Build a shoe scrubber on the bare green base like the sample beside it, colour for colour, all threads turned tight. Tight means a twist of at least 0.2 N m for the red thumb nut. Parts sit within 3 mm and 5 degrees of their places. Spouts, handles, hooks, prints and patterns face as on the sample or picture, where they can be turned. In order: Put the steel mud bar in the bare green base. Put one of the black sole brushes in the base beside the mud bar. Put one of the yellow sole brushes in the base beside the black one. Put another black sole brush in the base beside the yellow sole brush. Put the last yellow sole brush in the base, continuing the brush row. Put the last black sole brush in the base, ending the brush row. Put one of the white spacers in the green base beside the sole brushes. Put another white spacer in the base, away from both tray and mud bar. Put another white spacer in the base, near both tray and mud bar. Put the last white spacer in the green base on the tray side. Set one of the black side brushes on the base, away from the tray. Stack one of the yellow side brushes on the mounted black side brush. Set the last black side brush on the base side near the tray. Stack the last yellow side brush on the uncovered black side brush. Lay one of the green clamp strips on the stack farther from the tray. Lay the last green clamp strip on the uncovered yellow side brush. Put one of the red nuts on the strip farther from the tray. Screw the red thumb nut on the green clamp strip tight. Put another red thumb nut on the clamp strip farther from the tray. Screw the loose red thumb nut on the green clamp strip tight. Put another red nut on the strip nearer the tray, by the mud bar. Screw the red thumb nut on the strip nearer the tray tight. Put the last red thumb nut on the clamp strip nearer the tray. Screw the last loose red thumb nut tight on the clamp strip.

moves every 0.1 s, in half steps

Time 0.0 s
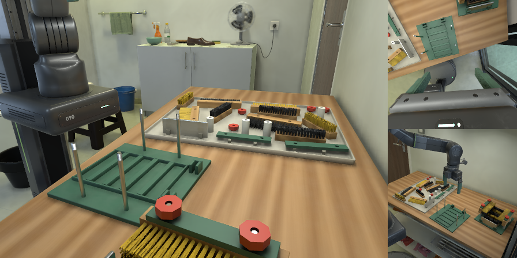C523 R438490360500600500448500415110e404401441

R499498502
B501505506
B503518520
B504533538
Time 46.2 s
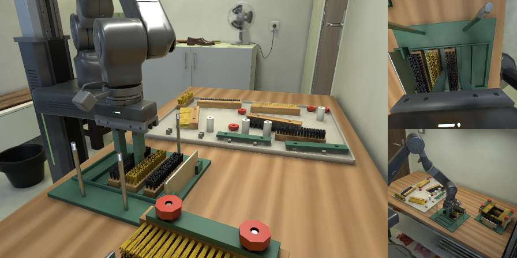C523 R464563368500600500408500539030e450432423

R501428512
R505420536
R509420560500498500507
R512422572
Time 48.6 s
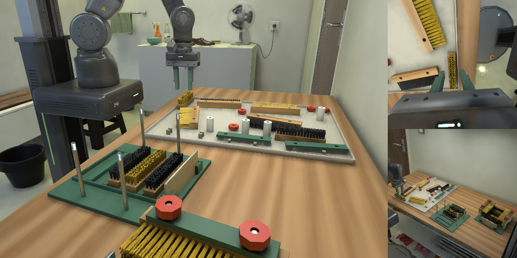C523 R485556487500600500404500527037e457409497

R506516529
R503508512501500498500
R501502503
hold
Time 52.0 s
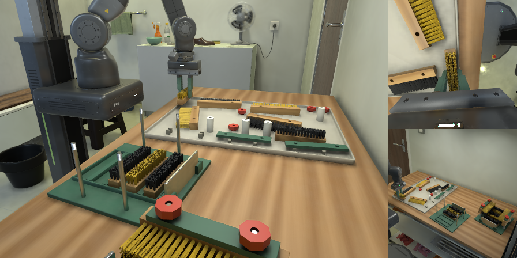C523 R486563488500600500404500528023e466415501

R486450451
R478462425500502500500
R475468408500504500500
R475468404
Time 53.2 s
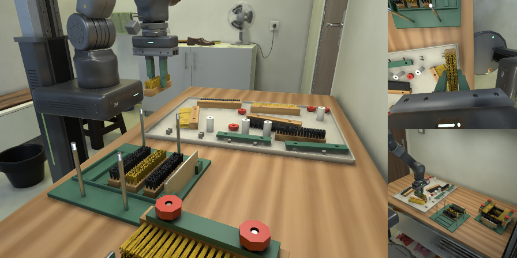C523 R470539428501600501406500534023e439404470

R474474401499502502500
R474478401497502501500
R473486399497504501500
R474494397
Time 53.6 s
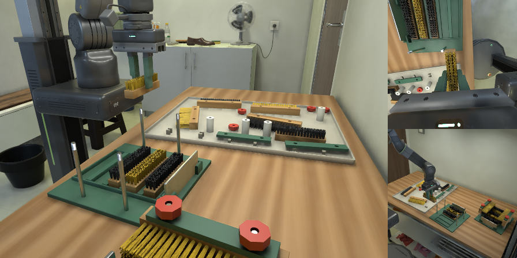C523 R464535405500600500407500536023e436405461

R474500397500502500500
R473500399500504500500
R473500403
R475504408497502501500
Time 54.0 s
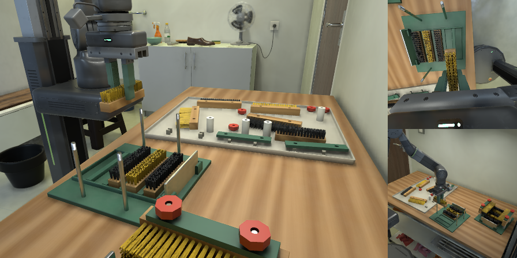C523 R459535386500600501407500538023e437411447

R481520429
R486542451
R492568470
R496586480498502499500
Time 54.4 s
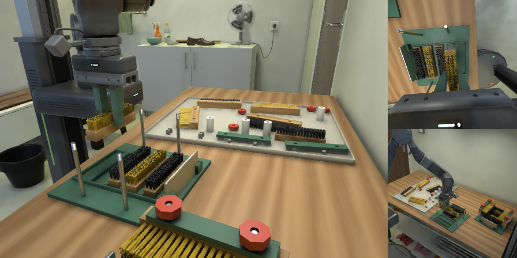C523 R456547373500600500408500538023e440418434

R496584489
R496570498
R499548502500500500500
R499530502
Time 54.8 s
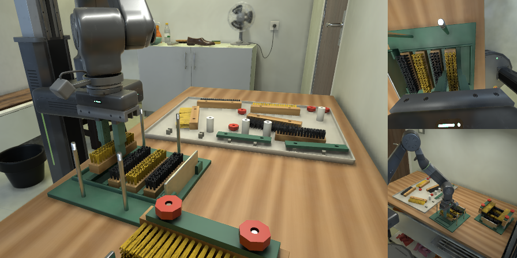C523 R455561371500600500408500539023e444427425

R499512502
hold
hold
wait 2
R500498504
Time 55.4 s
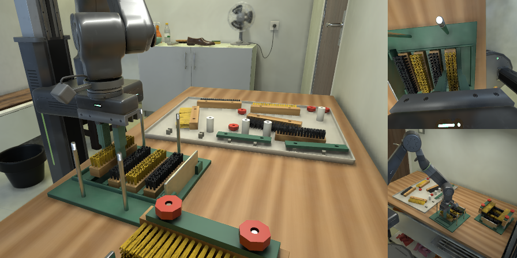C523 R455562371500600500408500539023e445428424

hold
hold
hold
R499506502
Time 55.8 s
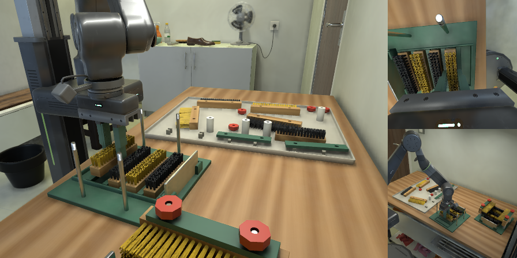C523 R455562372500600500408500539023e445428424

R498514504
R498516504
R499512502
R499512502
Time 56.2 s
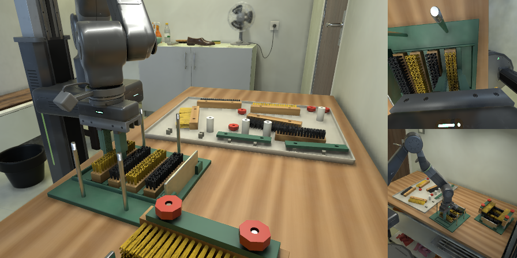C523 R455566372500600500408500539023e446430422

R499510502
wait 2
R499500502500500500510
R499500502500500500508
hold
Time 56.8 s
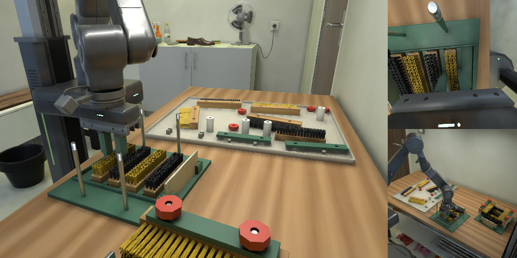C523 R455567372500600500408500539023e446431422

hold
R499498502
hold
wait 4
R499488502
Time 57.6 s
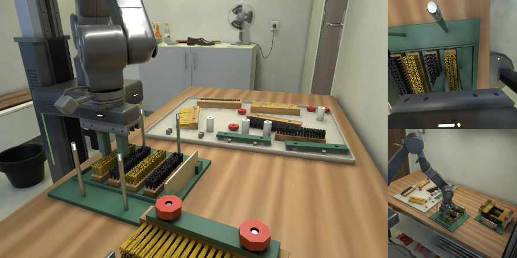C523 R455567372500600500408500539031e446431422

R499474502
R501452503
R506434505500496500500
R530426512500486500500
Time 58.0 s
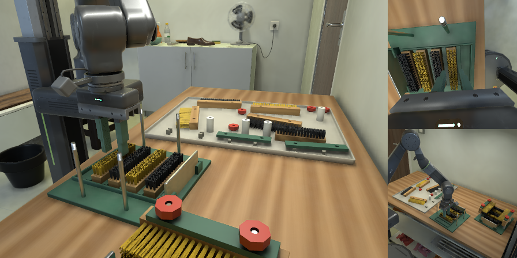C523 R456557372500600500407500538031e444425427

R555430520500476500500
R570432525500470500500
R575436529500466500500
R577446530500466500500
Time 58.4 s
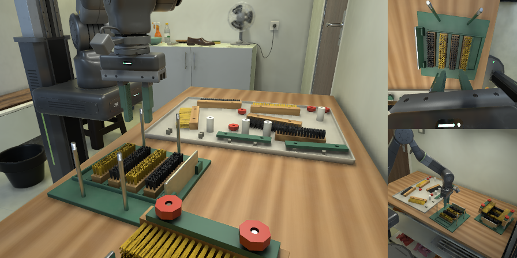C523 R470543377500600500401500517031e446418438

R577462528500466500500
R579480529500464500500
R583494531500464500500
R583500531501464498500
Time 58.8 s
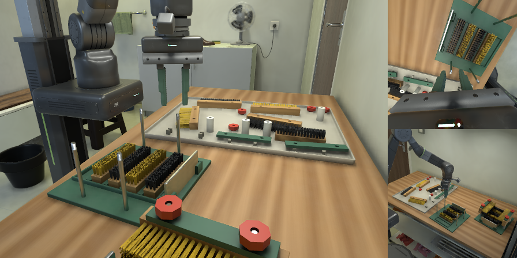C523 R488537383499600500401499490031e453418444

R583502531501464498500
R581508530500464500500
R581516530500464500500
R581520530499464497500
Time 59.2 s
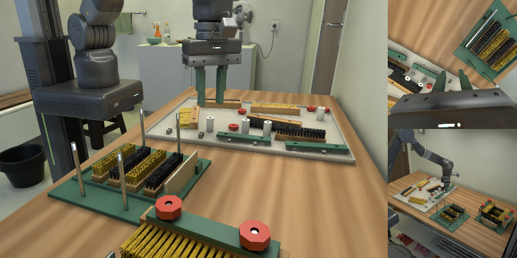C523 R507540389499600500407499462031e463423446

R581522530499464497500
R583524531500462500500
R583524531500462500500
R581522530501464498500
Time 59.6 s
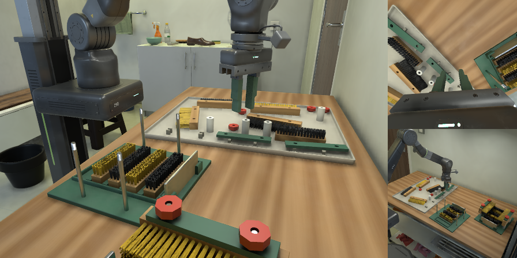C523 R526545395499600500422499437031e474430448

R581522530501464498500
R581522530500464500500
R581522530500464500500
R581522530501464498500
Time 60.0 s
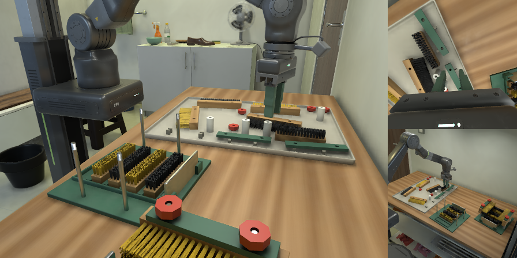C523 R544550402499600500442500418031e485440450

R579524529499466497500
R571522527498468499500
R560520522500474500500
R540516514501482498500
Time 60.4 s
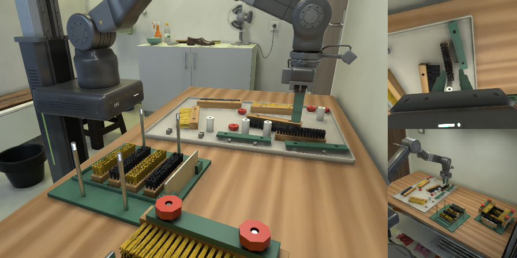C523 R560556407499600500463500407031e494451453

R523514509501490498500
R507506503
R501502503500498500500
hold
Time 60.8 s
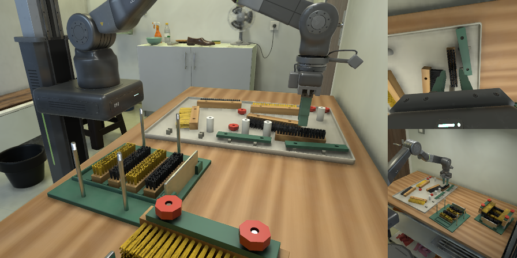C523 R563558408500600500468500405031e496454453

hold
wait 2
R496498498
hold
hold
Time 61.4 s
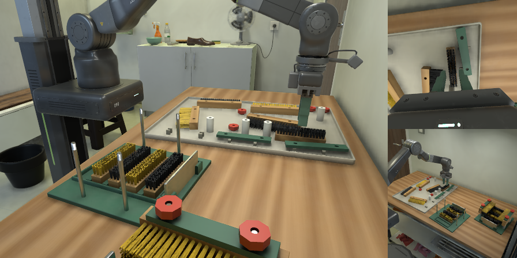C523 R563558408500600500468500405031e496454453

hold
R499510502
R499522502
R499534502
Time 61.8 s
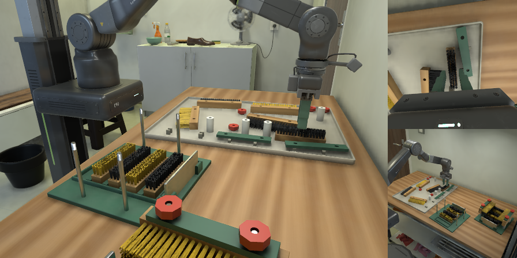C523 R563560408500600500468500405031e497455453

R500538500
R500534500
R499522502
hold
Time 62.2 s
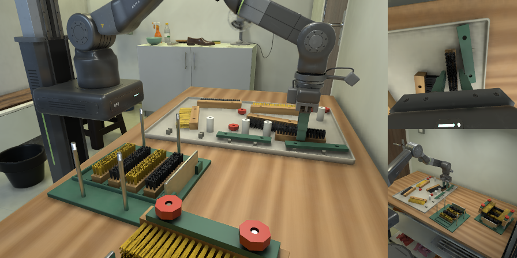C523 R563568408500600500468500405031e499459452

R497502501
hold
R497498501500500500485
R499498502
hold
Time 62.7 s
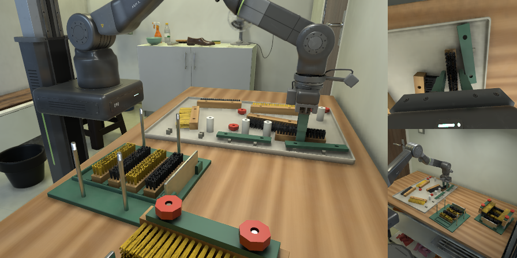C523 R563568408500600500468500405031e499459452

hold
hold
hold
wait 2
R498486499498500499490
